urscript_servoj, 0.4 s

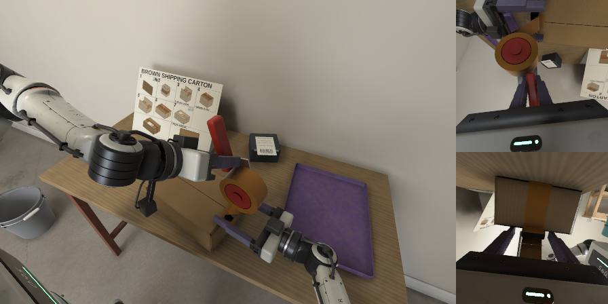R joints 71 59 -88 83 -4 61 74, 507 -136 117, 8 100 -6, -100 8 0, 90. L joints 124 3 -93 99 66 -75 109, 516 -127 291, 81 -26 -53, 9 94 -32, 22. Torso joints 229. Base. Camera 201 -299 642, 65 37 -67, 51 -86 3
servoj([1.2326, 1.0255, -1.5332, 1.4433, -0.0636, 1.0609, 1.2954]) # right
rq_move(76) # right
servoj([2.1604, 0.0579, -1.6202, 1.7226, 1.1442, -1.3038, 1.8958]) # left
rq_move(211) # left
set_torso([0.229])
set_base([0.000, 0.000, 0.0000])

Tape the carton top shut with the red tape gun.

servoj([1.2329, 1.0224, -1.5511, 1.4344, -0.0970, 1.0513, 1.2948]) # right
servoj([2.1228, 0.2382, -1.6204, 1.8816, 1.0828, -1.2568, 1.9548]) # left
rq_move(253) # left
set_base([0.000, 0.000, -0.0001])
